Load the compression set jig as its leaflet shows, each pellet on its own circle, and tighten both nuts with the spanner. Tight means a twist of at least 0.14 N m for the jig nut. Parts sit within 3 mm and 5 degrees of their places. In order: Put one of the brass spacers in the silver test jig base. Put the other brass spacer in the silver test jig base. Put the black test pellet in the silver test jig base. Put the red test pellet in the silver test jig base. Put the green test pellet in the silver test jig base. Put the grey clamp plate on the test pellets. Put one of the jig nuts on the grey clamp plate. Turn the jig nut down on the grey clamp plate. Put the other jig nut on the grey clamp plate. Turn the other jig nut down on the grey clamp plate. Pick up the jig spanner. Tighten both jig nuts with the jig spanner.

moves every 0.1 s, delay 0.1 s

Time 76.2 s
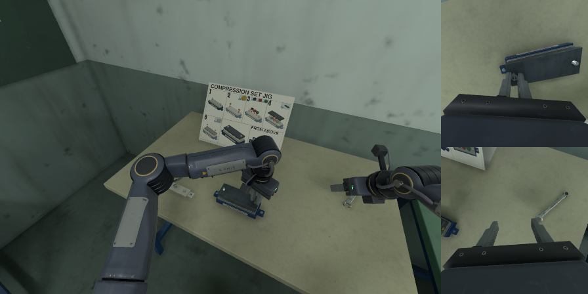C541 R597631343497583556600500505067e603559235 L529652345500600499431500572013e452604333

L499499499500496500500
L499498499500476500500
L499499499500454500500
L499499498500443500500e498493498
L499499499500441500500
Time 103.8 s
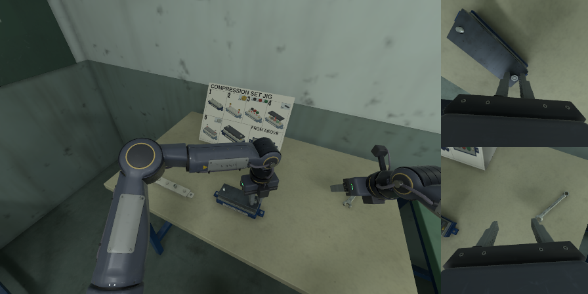C541 R597631343497583556600500505067e604559235 L529653344500600500595500532019e453584326

L498499499500444500500
L499499499500443500500
L499499499500457500500
L499499500500479500500
hold
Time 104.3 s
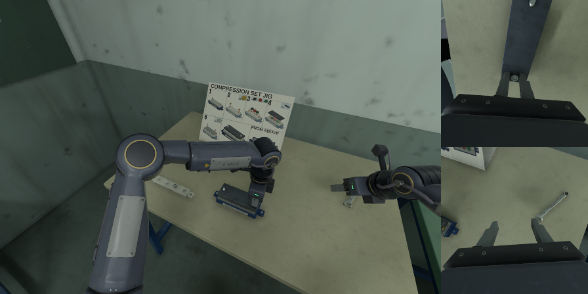C541 R597630343497583556600500505067e604559235 L529653344500600500534500594019e455578322

hold
hold
L499499499500500500490
hold
hold
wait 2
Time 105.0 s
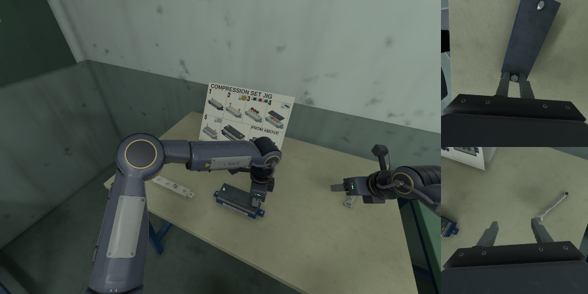C541 R597630343497583556600500505067e603559235 L529652344500600500524500597016e455578322

hold
L499500499500513500500
L499500499500535500500
L499500499500551500500e495513509
L499500499500556499500
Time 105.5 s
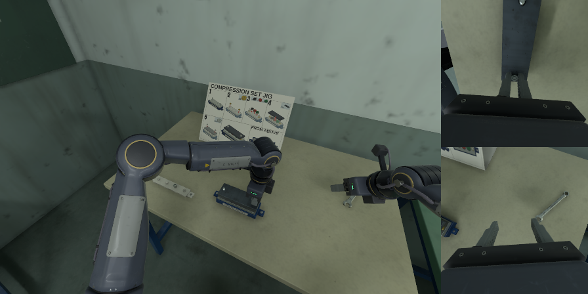C541 R597630343497583556600500505067e603559235 L529653344500600500553500585013e455579323

L499500499500557499500
L499500499501557500500
L499500499501557500500
L499500499500556500500e497515507
L499500498500556500500
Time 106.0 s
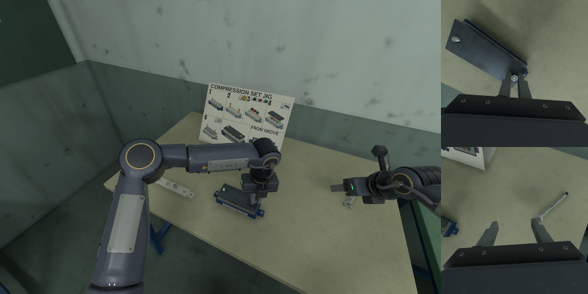C541 R597631343497583556600500505067e603559235 L529653344500600500600500497013e453585327

L499500498500556500500
L499500498500557500500
L499500498500556500500
L499500498500557500500e499514506
L499500498500558500500
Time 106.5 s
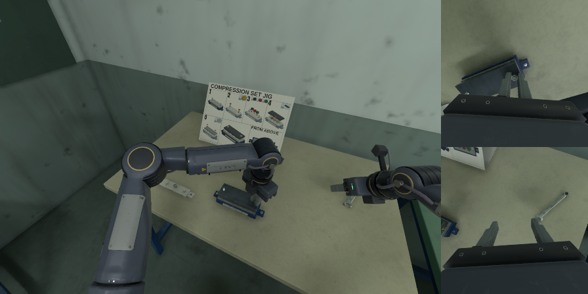C541 R597631343497583556600500505067e603559235 L529653344500600501550501413013e452591329

L499500499500557500500
L499500499500557500500
L499500499500544500510
L498500499500522500507
hold
